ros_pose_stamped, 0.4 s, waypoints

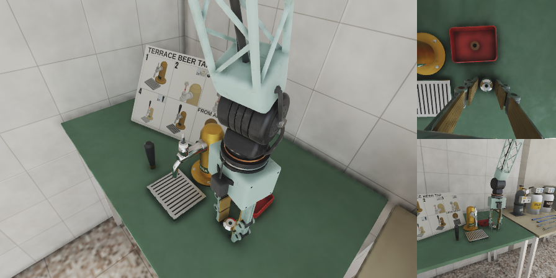R 790 103 30, 0 -1 -100, -15 -99 1, 51. Camera 537 -63 558, 53 55 -65, 75 -66 4
pose: {position: {x: 0.7904, y: 0.1026, z: 0.0297}, orientation: {x: 0.997, y: -0.077, z: 0.000, w: 0.003}}
gripper: {position: 0.0515}

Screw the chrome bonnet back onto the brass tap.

pose: {position: {x: 0.7898, y: 0.1023, z: 0.0291}, orientation: {x: 0.997, y: -0.077, z: 0.001, w: 0.003}}
gripper: {position: 0.0210}
